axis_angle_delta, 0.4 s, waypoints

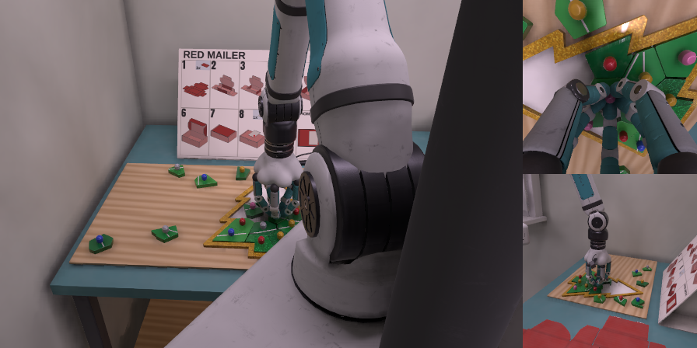R 364 -281 816, 0 0 -100, 17 99 0, 9, tips 0 -13 147, 13 -4 147, 8 10 147, -7 10 148, -12 -4 147. Base. Camera -73 354 1412, 51 -67 -55, -80 -60 0

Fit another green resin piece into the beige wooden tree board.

position: -0.1 0.0 -0.2; rotation: -0.04 0.03 1.00 0.2; gripper: 1.1; thumb: 0.0 -0.1 0.0; index: 0.1 0.0 0.0; middle: 0.0 0.1 0.0; ring: 0.0 0.1 0.0; little: -0.1 0.0 0.0
base: 0.0 0.0 0.0
